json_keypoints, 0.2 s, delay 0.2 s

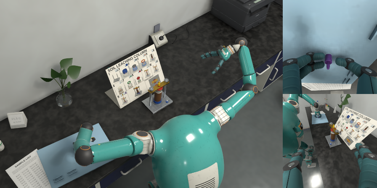R 417 -379 1145, 9 83 -55, 100 -8 4, 126, tips 0 -75 146, 12 74 147, -12 74 147. L 289 552 836, -5 34 -94, -99 -12 1, 24, tips 0 21 130, 12 -20 131, -12 -20 130. Base. Camera -676 599 2467, 59 -28 -76, -40 -92 2
{"right": {"points": [405.8, -479.2, 1210.9, 343.9, -373.2, 1142.7, 489.3, -385.4, 1148.0], "thumb": [0.0, -74.9, 145.6], "index": [11.5, 73.6, 146.7], "middle": [-11.5, 73.6, 146.7]}, "left": {"points": [295.2, 511.4, 949.0, 267.3, 549.5, 836.5, 310.9, 554.7, 836.0], "thumb": [0.0, 21.2, 129.7], "index": [11.5, -19.8, 130.7], "middle": [-11.5, -19.6, 130.3]}, "base": [0.0, 0.0, 0.000]}

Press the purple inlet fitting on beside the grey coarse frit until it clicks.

{"left": {"points": [295.1, 511.3, 949.1, 274.8, 550.4, 836.5, 303.2, 553.8, 836.2], "thumb": [0.0, 14.0, 129.7], "index": [11.5, -11.3, 130.7], "middle": [-11.5, -11.1, 130.4]}, "base": [0.0, -0.2, -0.001]}
